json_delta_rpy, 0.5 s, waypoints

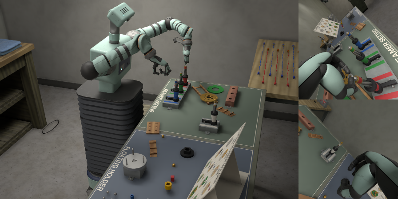R 456 -333 1208, 0 0 -100, 100 0 0, 14, tips 14 21 91, 14 58 92, 5 36 62. L 462 143 1078, 0 0 -100, -34 94 0, 4, tips 14 -26 91, 15 -48 92, 5 -37 60. Base. Camera 946 -1829 1952, -31 82 -49, 94 33 -3

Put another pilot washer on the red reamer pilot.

{"right": {"position": {"x": 0.4, "y": 0.1, "z": -0.2}, "grip": 0.18, "thumb": {"thumb_x": 0.0, "thumb_y": -0.7, "thumb_z": -0.2}, "index": {"index_x": 0.0, "index_y": 0.1, "index_z": 0.0}, "middle": {"middle_x": 0.0, "middle_y": 0.0, "middle_z": 0.1}}, "left": {"position": {"x": 0.2, "y": -1.3, "z": -16.2}, "rotation": {"roll": 0.0, "pitch": 0.1, "yaw": 0.0}, "grip": 0.02, "thumb": {"thumb_x": 0.0, "thumb_y": -2.0, "thumb_z": -1.2}, "index": {"index_x": 0.0, "index_y": 1.8, "index_z": -0.8}, "middle": {"middle_x": -0.1, "middle_y": -0.2, "middle_z": 0.1}}, "base": {"forward": 0.2, "left": -0.1, "turn_left": 0.0}}
